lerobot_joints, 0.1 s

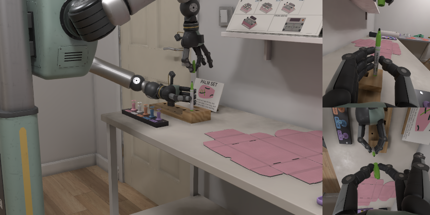R joints 119 14 -115 89 -71 23 156, 581 -58 221, 9 0 -100, 98 15 9, 5, tips 0 -12 144, 23 89 140, 0 10 145, -23 78 145. L joints 50 36 -80 81 -4 39 143, 579 -45 98, 13 -99 1, -99 -13 1, 6, tips 0 13 144, 23 -11 146, 0 -11 146, -23 -11 146. Torso joints 688. Base. Camera -445 -1340 448, 55 80 -23, 83 -56 -1
{"right_j1.pos": 119.3, "right_j2.pos": 13.8, "right_j3.pos": -115.0, "right_j4.pos": 89.2, "right_j5.pos": -70.9, "right_j6.pos": 23.3, "right_j7.pos": 155.9, "right_grip.pos": 4, "right_thumb_x.pos": 0.0, "right_thumb_y.pos": -12.4, "right_thumb_z.pos": 143.6, "right_index_x.pos": 23.0, "right_index_y.pos": 88.9, "right_index_z.pos": 140.1, "right_middle_x.pos": 0.0, "right_middle_y.pos": 10.2, "right_middle_z.pos": 145.3, "right_ring_x.pos": -23.0, "right_ring_y.pos": 77.6, "right_ring_z.pos": 144.9, "left_j1.pos": 49.6, "left_j2.pos": 35.9, "left_j3.pos": -80.3, "left_j4.pos": 81.2, "left_j5.pos": -3.9, "left_j6.pos": 39.0, "left_j7.pos": 142.5, "left_grip.pos": 5, "left_thumb_x.pos": 0.0, "left_thumb_y.pos": 12.9, "left_thumb_z.pos": 144.3, "left_index_x.pos": 23.0, "left_index_y.pos": -10.6, "left_index_z.pos": 145.9, "left_middle_x.pos": 0.0, "left_middle_y.pos": -10.6, "left_middle_z.pos": 146.1, "left_ring_x.pos": -23.0, "left_ring_y.pos": -10.7, "left_ring_z.pos": 146.3, "t1.pos": 688.0, "forward.pos": 0.0, "left.pos": 0.0, "turn_left.pos": 0.0}

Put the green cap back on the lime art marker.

{"right_j1.pos": 117.1, "right_j2.pos": 13.4, "right_j3.pos": -114.8, "right_j4.pos": 89.6, "right_j5.pos": -69.7, "right_j6.pos": 20.9, "right_j7.pos": 157.2, "right_grip.pos": 0, "right_thumb_x.pos": 0.0, "right_thumb_y.pos": 16.3, "right_thumb_z.pos": 127.1, "right_index_x.pos": 23.0, "right_index_y.pos": 89.8, "right_index_z.pos": 139.5, "right_middle_x.pos": 0.0, "right_middle_y.pos": -35.7, "right_middle_z.pos": 105.4, "right_ring_x.pos": -23.0, "right_ring_y.pos": 77.6, "right_ring_z.pos": 144.9, "left_j1.pos": 49.3, "left_j2.pos": 35.6, "left_j3.pos": -80.4, "left_j4.pos": 80.6, "left_j5.pos": -3.8, "left_j6.pos": 39.3, "left_j7.pos": 141.9, "left_grip.pos": 0, "left_thumb_x.pos": 0.0, "left_thumb_y.pos": -17.4, "left_thumb_z.pos": 127.0, "left_index_x.pos": 23.0, "left_index_y.pos": 7.4, "left_index_z.pos": 137.1, "left_middle_x.pos": 0.0, "left_middle_y.pos": 9.1, "left_middle_z.pos": 136.4, "left_ring_x.pos": -23.0, "left_ring_y.pos": 9.0, "left_ring_z.pos": 136.6, "t1.pos": 688.0, "forward.pos": -0.1, "left.pos": -0.1, "turn_left.pos": 0.0}
